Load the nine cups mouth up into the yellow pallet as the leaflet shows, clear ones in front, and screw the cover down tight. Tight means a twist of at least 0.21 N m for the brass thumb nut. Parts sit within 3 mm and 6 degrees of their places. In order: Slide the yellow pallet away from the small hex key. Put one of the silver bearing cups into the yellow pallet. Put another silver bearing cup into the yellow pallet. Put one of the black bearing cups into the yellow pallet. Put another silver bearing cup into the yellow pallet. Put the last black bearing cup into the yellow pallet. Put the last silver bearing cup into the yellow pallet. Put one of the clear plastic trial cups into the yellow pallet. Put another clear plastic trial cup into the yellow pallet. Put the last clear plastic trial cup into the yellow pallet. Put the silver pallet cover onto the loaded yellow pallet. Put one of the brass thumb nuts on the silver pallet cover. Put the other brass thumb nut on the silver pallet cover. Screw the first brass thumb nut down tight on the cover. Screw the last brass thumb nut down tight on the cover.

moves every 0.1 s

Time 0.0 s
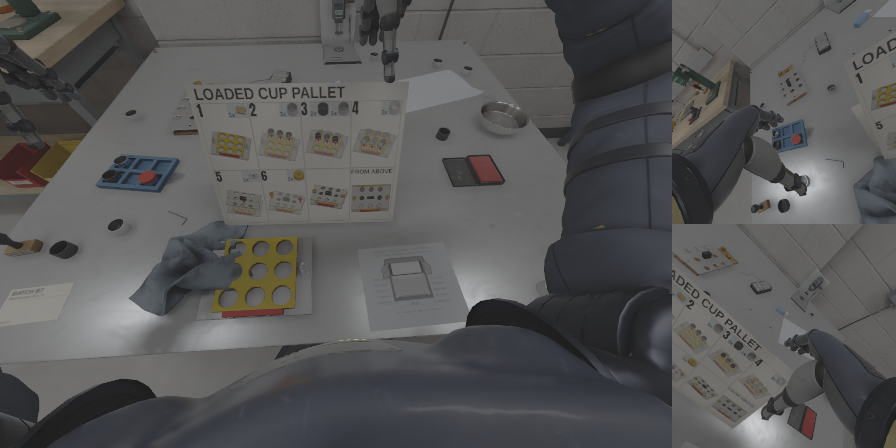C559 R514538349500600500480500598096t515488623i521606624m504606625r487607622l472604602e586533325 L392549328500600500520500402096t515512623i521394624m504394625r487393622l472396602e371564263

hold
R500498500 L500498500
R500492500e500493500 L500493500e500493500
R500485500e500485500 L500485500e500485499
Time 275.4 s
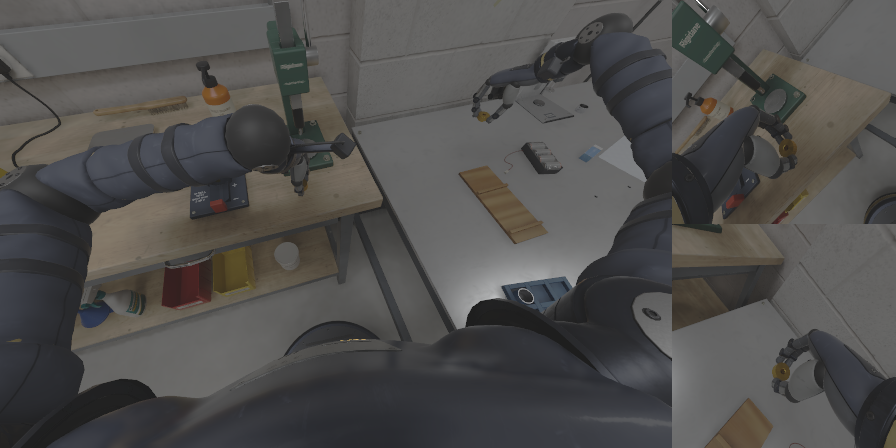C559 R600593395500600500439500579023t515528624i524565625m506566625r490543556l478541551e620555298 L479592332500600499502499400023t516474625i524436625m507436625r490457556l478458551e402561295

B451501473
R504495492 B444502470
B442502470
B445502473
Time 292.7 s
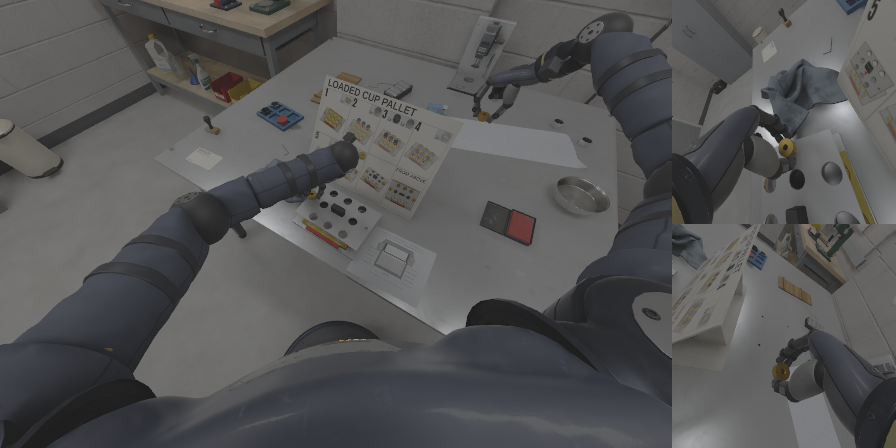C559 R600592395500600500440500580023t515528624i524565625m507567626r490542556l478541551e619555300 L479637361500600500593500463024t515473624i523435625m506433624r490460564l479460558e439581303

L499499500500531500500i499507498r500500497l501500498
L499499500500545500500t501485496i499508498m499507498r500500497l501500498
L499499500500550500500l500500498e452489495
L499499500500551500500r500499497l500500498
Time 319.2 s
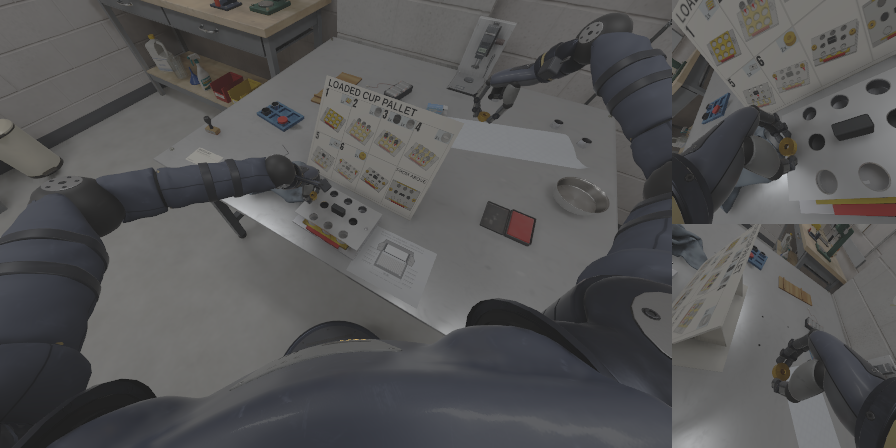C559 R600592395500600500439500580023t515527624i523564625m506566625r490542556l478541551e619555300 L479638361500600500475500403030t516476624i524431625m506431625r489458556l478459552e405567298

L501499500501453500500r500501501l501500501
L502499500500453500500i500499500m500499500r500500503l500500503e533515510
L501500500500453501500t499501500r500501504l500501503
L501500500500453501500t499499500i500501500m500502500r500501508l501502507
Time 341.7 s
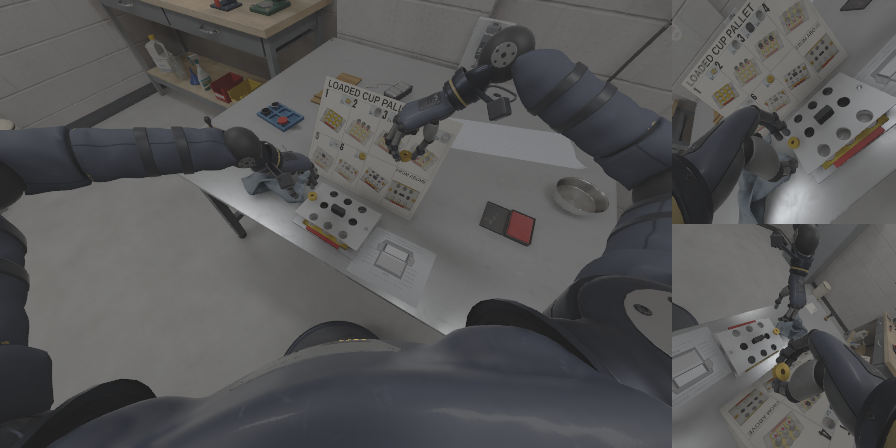C559 R539590353501600500400501509023t515527624i523564625m506566626r490543556l478541551e618558301 L476618351500600500430500429037t515479624i524427626m506427625r490460566l479461560e394545293

R471535469500488501500
R473537470499488500500
R475539472499489500500
R476542475500490501500
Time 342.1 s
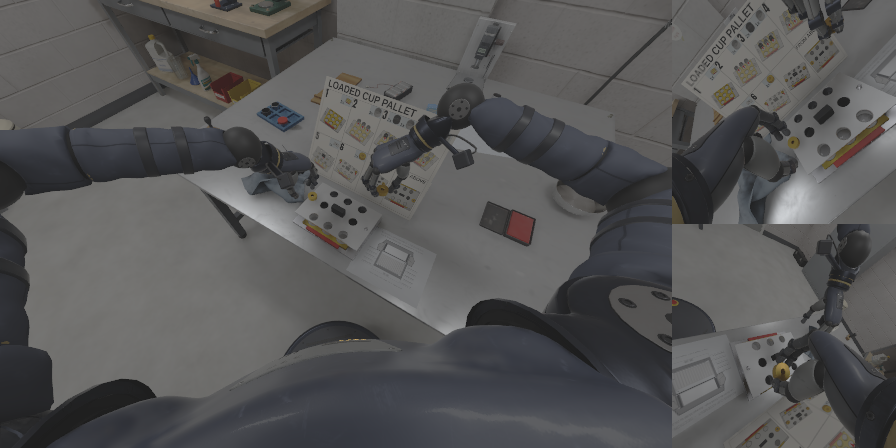C559 R526608339500600500401500489023t515527624i524564625m506566626r490543556l478541551e616565302 L476619350500600500430500429037t515479624i524427626m506427625r490460566l479461560e394545293

R481545479500492501500e493516503
R486545485500494500500
R492539491
R496528496500499500500
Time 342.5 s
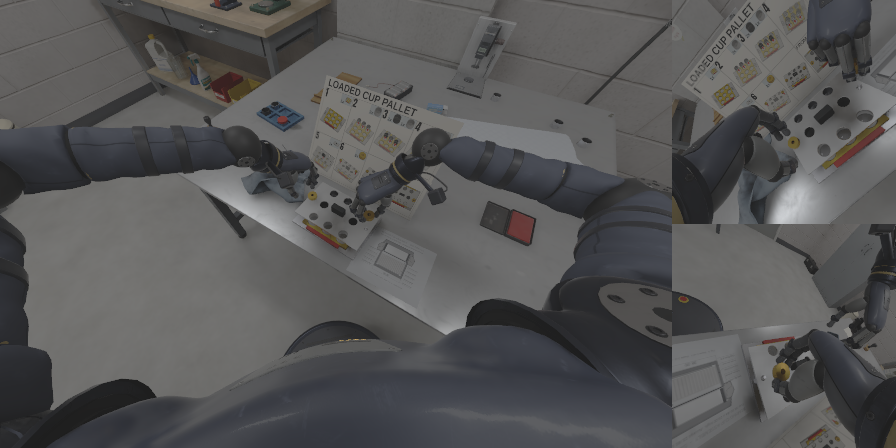C559 R521624333500600500402500482023t515527624i524564625m506566626r490543556l478541551e613571303 L476618350500600500430500429037t515479624i524427626m506427625r490460566l479461560e394544293

R499517498
hold
R500501500
hold
hold
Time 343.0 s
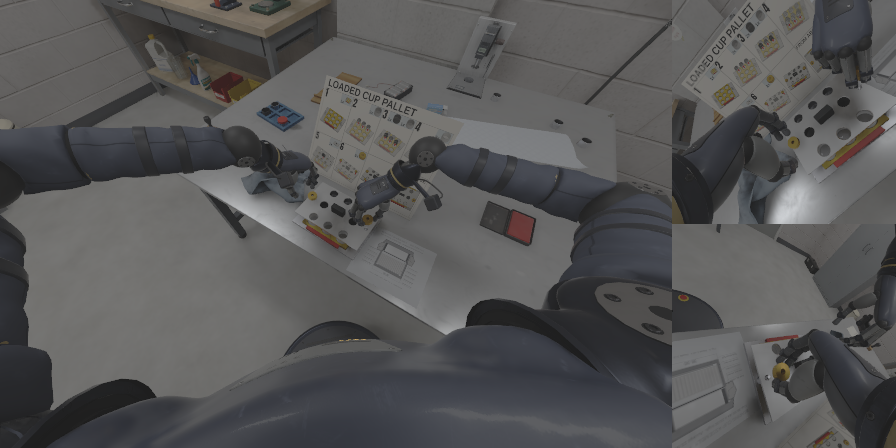C559 R521628333500600500402500482023t515527624i524564625m506566626r490543556l478541551e613573302 L476618351500600500430500429037t515479624i524427626m506427625r490460566l479461560e394544293

hold
R501506500
R501512500t502513497i499493498m500493497
R500514499
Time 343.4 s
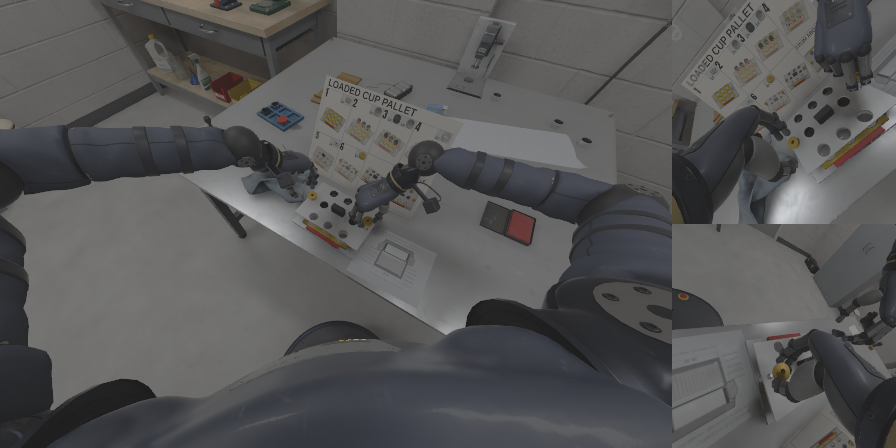C559 R521632333500600500402500482023t515527624i523564625m506566625r490543556l478541551e612574302 L476618351500600500430500429037t515479624i524427626m506427625r490460566l479461560e394544293

R500512500501500500500t502514496
R500509500
R500506500
R500504500
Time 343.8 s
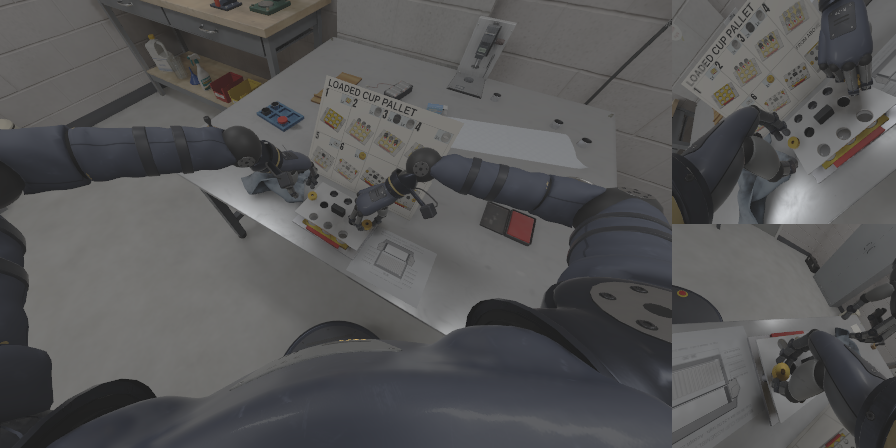C559 R521635333500600500402500482023t515528624i523564625m506566625r490543556l478541551e612576302 L476618350500600500430500429037t515479624i524427626m506427625r490460566l479461560e394544293

R500504500
R500503500
R500503499
R500503500
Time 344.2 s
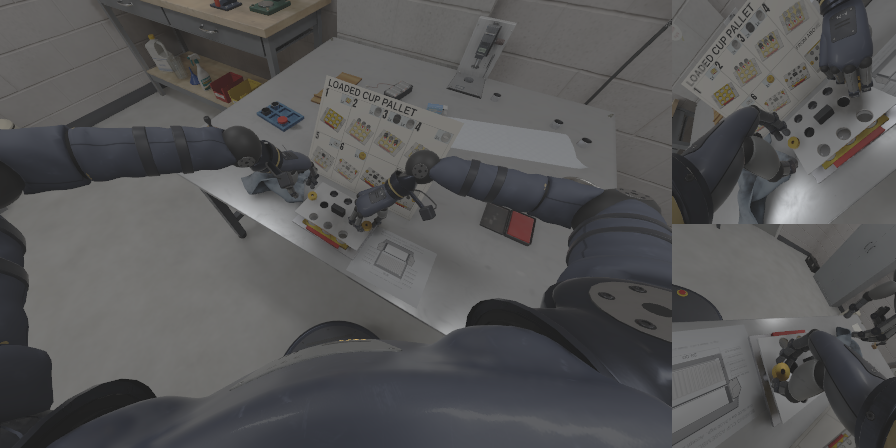C559 R521637333500600500402500482023t516527624i524564625m506566625r490543556l478541551e612576302 L476618351500600500430500429037t515479624i524427626m506427625r490460566l479461560e394544293

R500503500
R499501500500504501500
R499501500500511501500
R500501500500524500500
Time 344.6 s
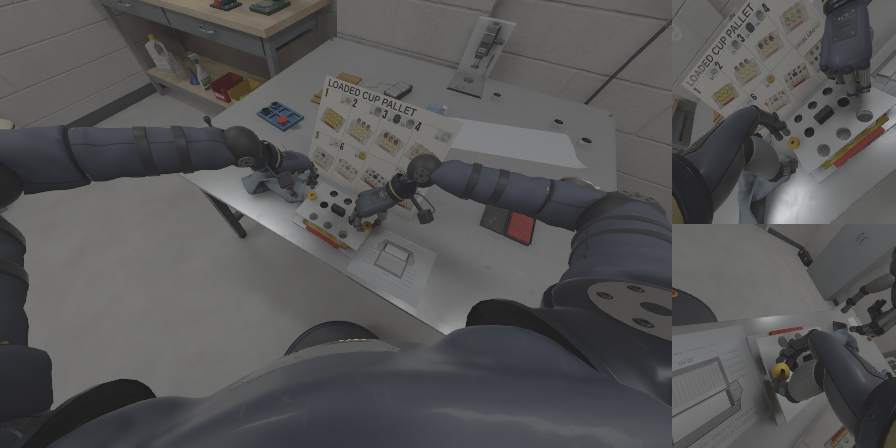C559 R521637333500600500400500494023t516527624i524564625m506565625r490543556l478541551e613576300 L476618351500600500430500429037t515479624i524427626m506427625r490460566l479461560e393544293

R500500500500535500500
R500500500500540500500e510506483
R500501500500540500500
R500501500500541500500 L500500500
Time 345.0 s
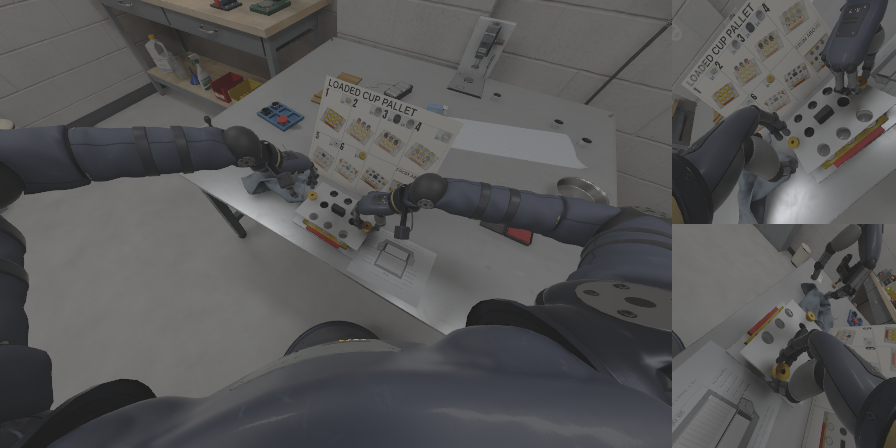C559 R521637333500600500413500549022t515528624i524564625m506566625r490543556l478541551e617578294 L476618351500600500430500429037t515479624i524427626m506427625r490460566l479461560e394544293

R500501500500544500500
R500501500500547501500
R500500500500549500500
R501500500500545500500
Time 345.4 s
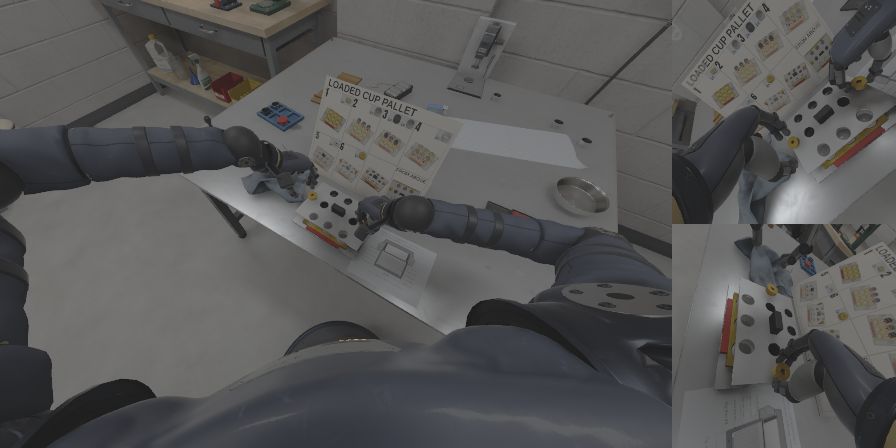C559 R521637333499600500463500593022t515528624i524564625m506566625r490543556l478541551e611590292 L476618350500600500430500429037t515479624i524427626m506427625r490460566l479461560e393544293

R501500500500537500500
R500500500500522499500
R500500499500508499500
R501500499
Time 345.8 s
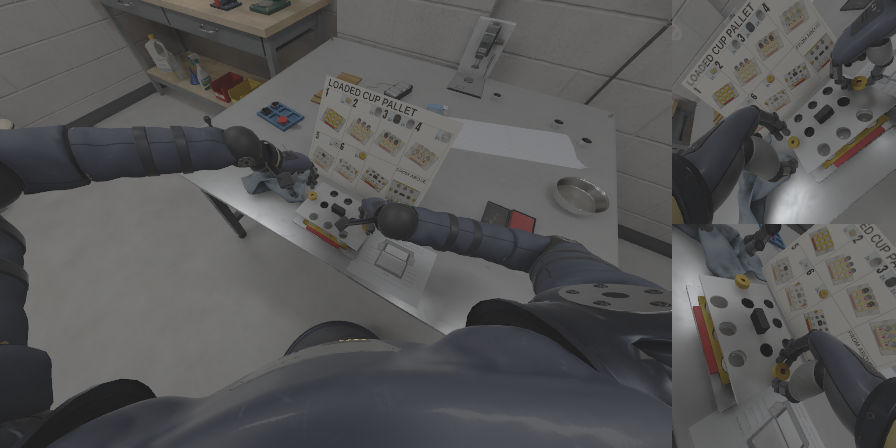C559 R521637333499600501489499599023t515528624i524564625m506566625r490543556l478541551e603599292 L476618350500600500430500429037t515479624i524427626m506427625r490460566l479461560e394544293

hold
Rt501511497i499494498m500495498
R501499500500494499500t500504499i499498499m500498499
R501499500500486499500t500499500i500501500m500501500
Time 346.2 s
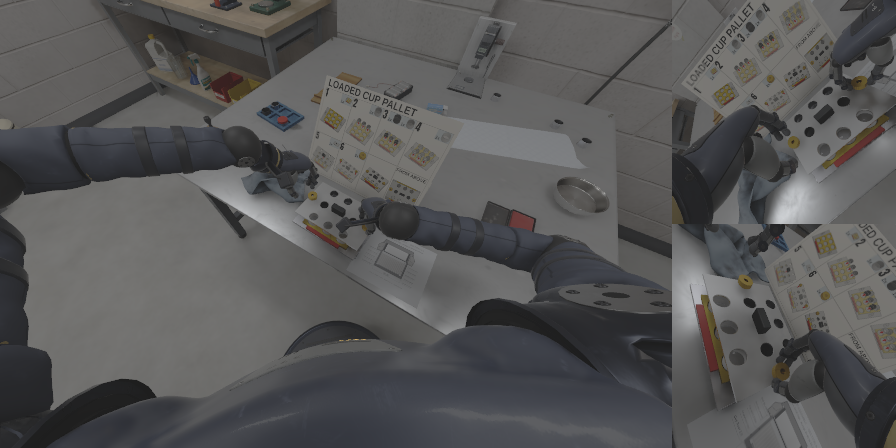C559 R521637333500600501484499599024t516527624i524565625m507567625r490543556l478541551e604598292 L476618350500600500430500429037t515479624i524427626m506427625r490460566l479461560e394544293

R501499500500471500500t500498500i500502500m500502500
R501499500499458500500t499497500i500503500m500503500
R501499500500452500500t499497500i500503500m500503500
R500499500500452501500
